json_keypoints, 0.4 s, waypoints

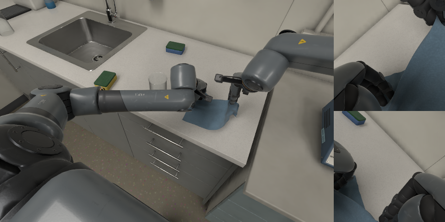R 582 44 108, -2 -1 -100, 97 23 -2, 0, tips 15 37 125, 24 47 124, 6 47 125, -14 43 56. L 577 169 26, 0 0 -100, -100 4 0, 32, tips 17 -23 123, 26 -71 125, 6 -71 124, -13 -40 66. Camera 115 38 555, 53 31 -79, 50 -87 0
{"right": {"points": [584.5, 45.0, 227.6, 572.5, 41.7, 107.8, 592.0, 46.2, 107.4], "thumb": [15.4, 37.2, 124.7], "index": [23.5, 47.5, 123.9], "middle": [5.6, 47.3, 125.0], "ring": [-13.6, 42.8, 56.2]}, "left": {"points": [576.4, 169.0, 146.0, 550.6, 170.4, 25.9, 602.7, 168.2, 26.0], "thumb": [16.6, -22.6, 123.1], "index": [25.7, -71.1, 124.7], "middle": [5.6, -71.4, 124.2], "ring": [-13.1, -40.4, 66.4]}}

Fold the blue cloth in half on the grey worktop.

{"right": {"points": [584.5, 45.3, 227.6, 572.5, 42.0, 107.8, 592.0, 46.5, 107.4], "thumb": [21.0, 69.0, 110.9], "index": [22.7, 33.9, 117.7], "middle": [5.6, 33.7, 117.2], "ring": [-13.4, 42.4, 56.5]}, "left": {"points": [575.9, 168.8, 139.6, 550.0, 170.2, 19.6, 602.3, 168.0, 19.7], "thumb": [16.4, -22.3, 123.1], "index": [26.0, -70.7, 124.7], "middle": [5.6, -71.3, 124.2], "ring": [-13.2, -40.4, 66.5]}}
